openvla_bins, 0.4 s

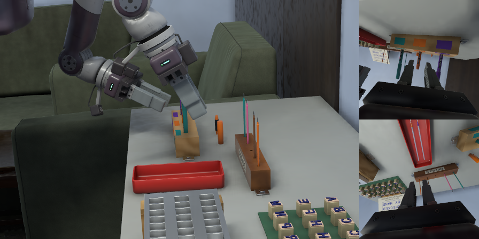R 31 -20 1071, 50 83 25, 3 -31 95, 20. L -40 -40 1346, 89 44 -14, 29 -31 91, 30. Base. Camera 466, -6 -95 -31

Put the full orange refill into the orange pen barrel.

175 120 120 119 91 164 53 128 128 128 128 128 128 81 128 128 128
